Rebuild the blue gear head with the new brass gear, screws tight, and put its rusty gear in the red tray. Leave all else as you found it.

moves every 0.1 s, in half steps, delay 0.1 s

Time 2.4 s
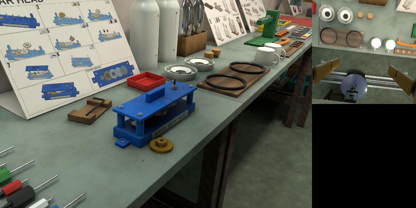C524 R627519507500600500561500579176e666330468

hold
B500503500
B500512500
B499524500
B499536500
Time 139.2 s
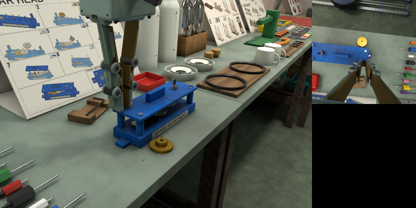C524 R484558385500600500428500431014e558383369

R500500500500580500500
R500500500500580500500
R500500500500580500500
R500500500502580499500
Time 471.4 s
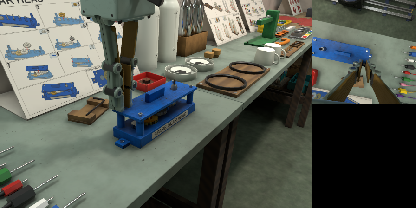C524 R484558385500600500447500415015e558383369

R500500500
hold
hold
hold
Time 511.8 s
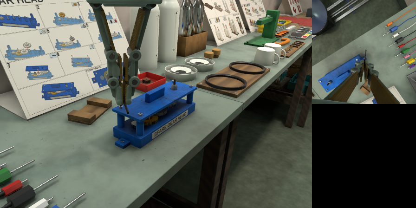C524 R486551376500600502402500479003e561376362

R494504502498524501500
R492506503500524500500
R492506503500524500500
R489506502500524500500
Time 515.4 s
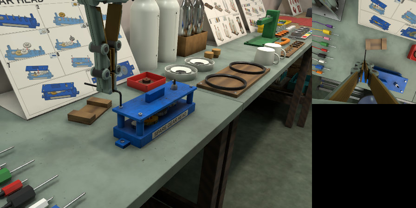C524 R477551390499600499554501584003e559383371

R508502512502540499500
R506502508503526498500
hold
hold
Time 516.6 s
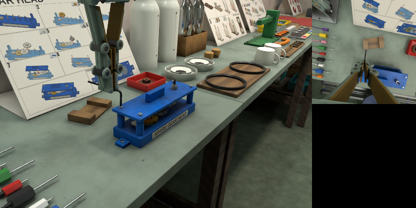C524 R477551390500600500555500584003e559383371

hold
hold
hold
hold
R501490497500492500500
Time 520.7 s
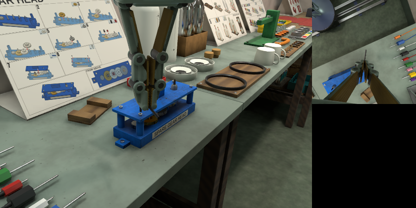C524 R498550369500600501407500463003e564368358

hold
hold
hold
R500504500
R500506500
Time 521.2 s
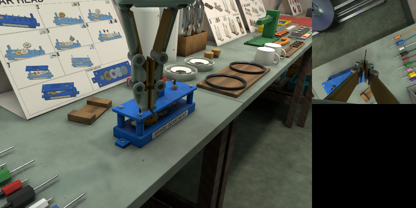C524 R498550369500600501407500463003e564369358

R498506501
R500504500500502500500
R499504498500508500500
R495502496500514500500
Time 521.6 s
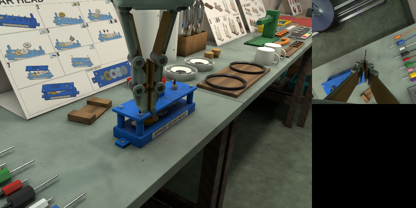C524 R497551369500600501406500465003e564370358

R495500496500520500500
R496502498500522500500
R496502501498524501500
R494502502498524501500
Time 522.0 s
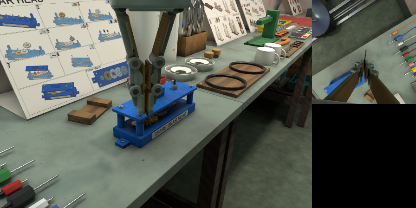C524 R496552369500600502402500479003e563370358

R492502503500522500500
R489502502503522501500
R489502502501524502500
R488502504498522501500
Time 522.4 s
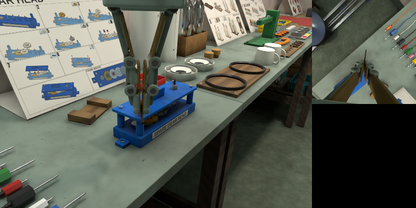C524 R495552368501600502400501497003e562371357

R487502502499522503500
R488502501504524502500
R488502501504524502500
R488502501499528503500
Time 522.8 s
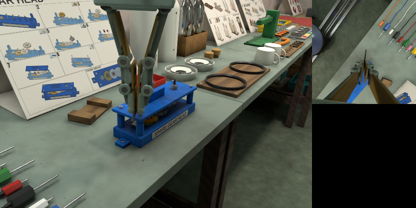C524 R493552369501600502401501515003e562373357

R489502502499534503500
R488502504501536502500
R489502505499538503500
R488502508499540503500
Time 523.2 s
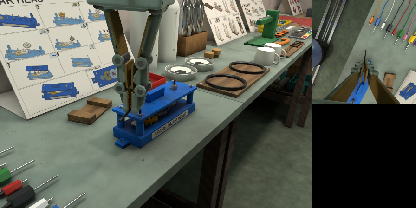C524 R491552369502600501408501539003e561374358

R487502509499540503500
R487502509501540502500
R488502511499540503500
R490502510501540504500
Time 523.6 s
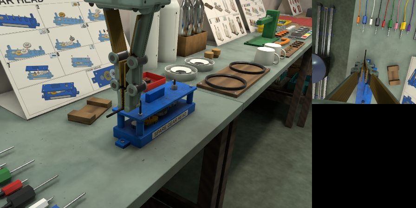C524 R489551371502600500423501564003e561375360

R491502511502540503500
R491502511501540502500
R489502512501540502500
R490502514501540502500
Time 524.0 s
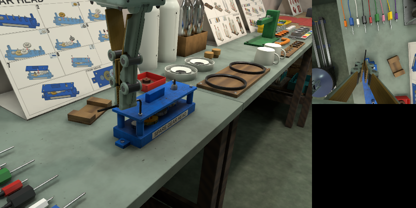C524 R487551372501600499445501583003e560376361

R493502515502540503500
R493502515502540503500
R494502516503540501500
R494502516501542502500
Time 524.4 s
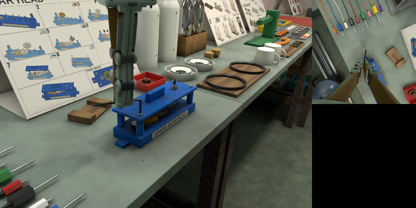C524 R486551375501600499470501595003e560377363

R497502517502542503500
R497502517504542502500
R499502516503542501500
R500502517503542501500
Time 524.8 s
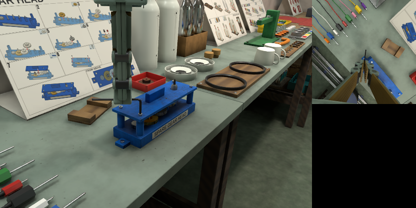C524 R486551377500600499499501600003e561377364

R501502516503542501500
R501502516503542501500
R504502517503542501500
R504502517502542499500
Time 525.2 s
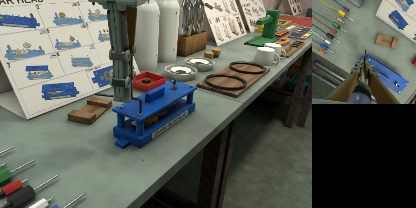C524 R486551380500600499528501596003e561376366

R506502515502542499500
R506502515502544499500
R509502516502544499500
R510502515502542499500
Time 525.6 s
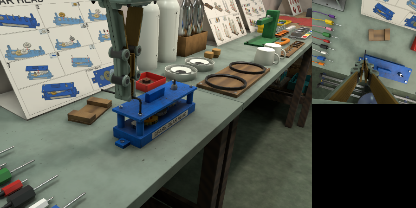C524 R487551382500600499554501584003e562376367

R507502510502528499500
R505502507
hold
hold
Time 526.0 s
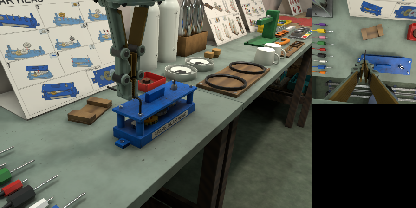C524 R488551383499600499565501576003e562376368

R499502503502494499500
R498500501502482499500
R497500499500480500500
R497498499500484500500
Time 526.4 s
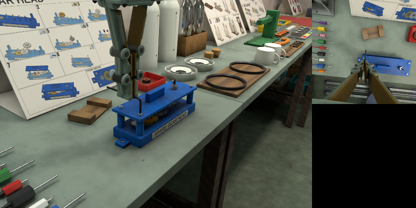C524 R488551382500600500559500581003e562376367

R497498499500488500500
R497496499501492502500
R500494500501494502500
R500492500
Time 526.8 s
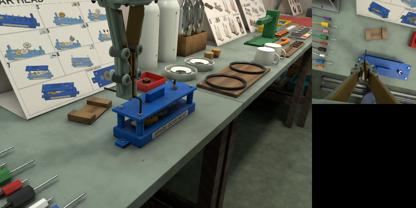C524 R487551382500600500553500585003e562376367

R498494501502498499500
hold
hold
hold
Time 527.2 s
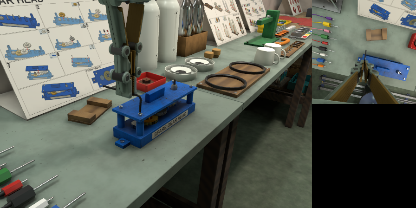C524 R487550382500600500551500586003e562375366

R500482500
R500464500500498500500
R501464502500488500500
R498482504499474498500
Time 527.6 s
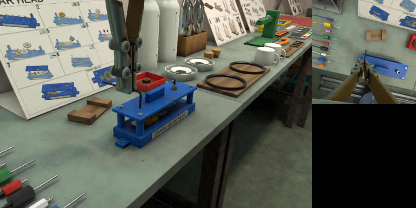C524 R487545382499600501550500587003e564371366

R496496508499454498500
R496498512499436498500
R499500513500426500500
R502502513500424500500
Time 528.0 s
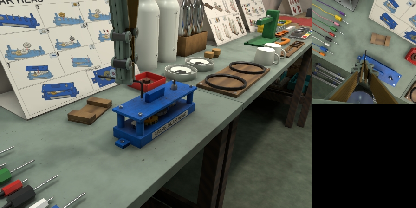C524 R487544384500600500513500599003e564372368

R506500513501422502500
R506500513501422502500
R509500513500426500500
R513500515500428500500
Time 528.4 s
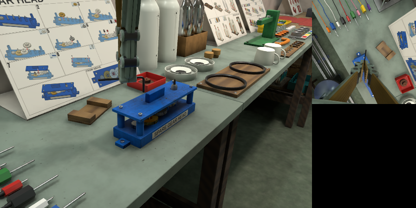C524 R488544387499600500456500590003e565371369

R515500514500438500500
R512500511500452500500
R507510507501468497500
R504524502501484497500
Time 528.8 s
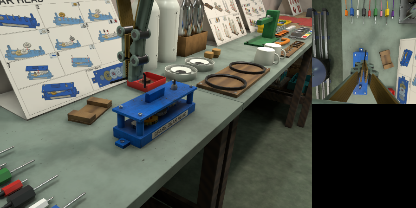C524 R491544390499600500423500564003e565371371

R505526497500494500500
R510516490
R514502488501500502500
R514500488
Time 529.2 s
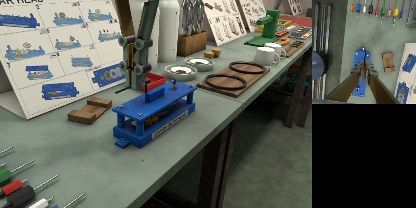C524 R492548388500600500420500560003e565372371

R516504489
R516508489
R515510490
R513512491
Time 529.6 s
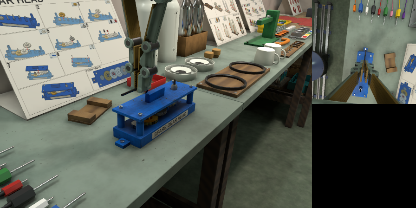C524 R495549386499600501420499560003e565371369

R512514492
R509514492
R505516494
R505516497
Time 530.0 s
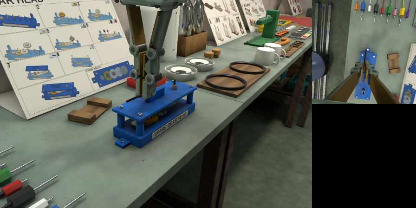C524 R497552385500600500420500560003e564372369

R503514498
hold
hold
R498496501
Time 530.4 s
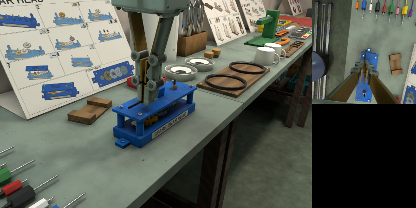C524 R498554384500600500420500560003e564373369

R497476502500498500500
R491456508500496500500
R475458524499492498500
R457476539499488498500
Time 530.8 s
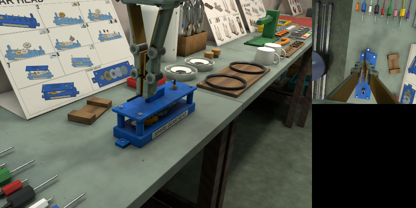C524 R497548385500600500419499558003e566369370

R436492556499484498500
R424498567500480500500
R419504573499478503500
R422504571501478504500
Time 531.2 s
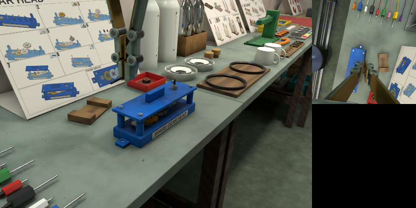C524 R483546398502600499412503547003e562381377

R431506565502482506500
R441514552503484505500
R459536536503488505500
R478554520503494505500
